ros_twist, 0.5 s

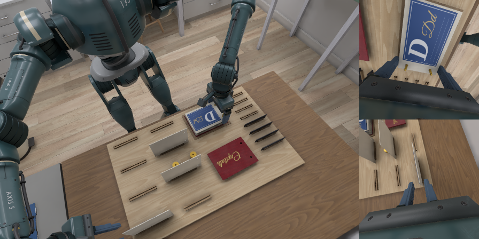R 638 -317 134, 15 55 -82, 98 -18 6, 26. L 472 179 45, 0 1 -100, -98 19 0, 99. Base. Camera 750 -141 700, -45 23 -86, 58 81 -8

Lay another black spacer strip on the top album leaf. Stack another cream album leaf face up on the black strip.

right_twist: {linear: {x: 0.000, y: 0.000, z: 0.000}, angular: {x: 0.00, y: 0.00, z: 0.00}}
right_gripper: {position: 0.026}
left_twist: {linear: {x: 0.000, y: 0.000, z: -0.005}, angular: {x: 0.00, y: 0.00, z: 0.00}}
left_gripper: {position: 0.093}
cmd_vel: {linear: {x: 0.000, y: 0.000}, angular: {z: 0.000}}
